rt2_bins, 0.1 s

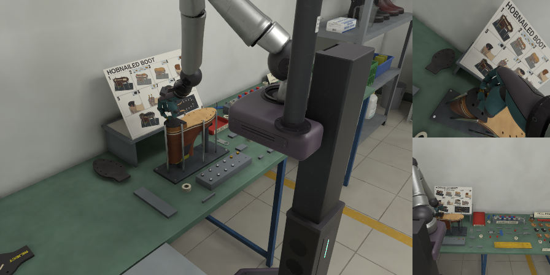R 514 79 245, 4 0 -100, 100 0 4, 1, tips 17 34 106, 19 57 108, 7 45 64, -10 42 57, -21 41 52. Base. Camera -424 847 846, 60 -63 -49, -73 -69 0

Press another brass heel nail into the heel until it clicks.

0 128 128 126 128 128 128 255 128 128 128 128 128 128 128 128 128 128 128 128 128 128 128 128 128 128
